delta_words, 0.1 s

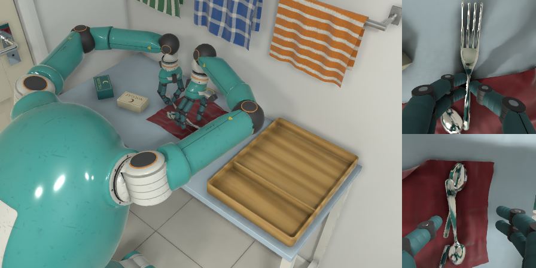R -29 914 1056, -20 95 -23, -63 -30 -72, 78, tips 0 -48 146, 12 47 147, -12 47 147. L -102 948 1212, 0 100 0, 90 0 44, 2, tips 0 9 146, 12 -10 147, -12 -11 147. Base. Camera 966, 1 68 73, 100 -1 0

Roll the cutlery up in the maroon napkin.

R right 9 up 5 near 5 tipaway 3 tipright 2 open 1t500499500i500501500m500501500 L down 1 tipaway 0 close 2t500488495i500509497m500509496 B500500500
